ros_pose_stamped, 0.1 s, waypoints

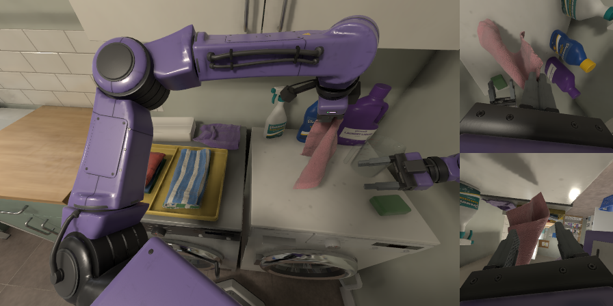R 595 -150 163, -25 85 -47, -85 -42 -30, 63. L 569 25 326, 55 -10 -83, 82 29 50, 4. Base. Head 32 46. Camera 118 42 572, 59 37 -72, 53 -85 0
right_pose: {position: {x: 0.5954, y: -0.1498, z: 0.1630}, orientation: {x: -0.766, y: 0.386, z: 0.351, w: 0.375}}
right_gripper: {position: 0.0630}
left_pose: {position: {x: 0.5692, y: 0.0252, z: 0.3259}, orientation: {x: 0.581, y: 0.760, z: 0.130, w: 0.260}}
left_gripper: {position: 0.0044}
base: {forward: 0.0000, left: 0.0000, turn_left: 0.000}
head: {pan: 0.559, tilt: 0.804}

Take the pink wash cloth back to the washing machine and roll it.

right_pose: {position: {x: 0.5951, y: -0.1531, z: 0.1612}, orientation: {x: -0.786, y: 0.412, z: 0.308, w: 0.344}}
left_pose: {position: {x: 0.5734, y: 0.0487, z: 0.3291}, orientation: {x: 0.727, y: 0.645, z: 0.137, w: 0.193}}
left_gripper: {position: 0.0000}
base: {forward: 0.0000, left: 0.0000, turn_left: -0.001}
head: {pan: 0.552, tilt: 0.806}
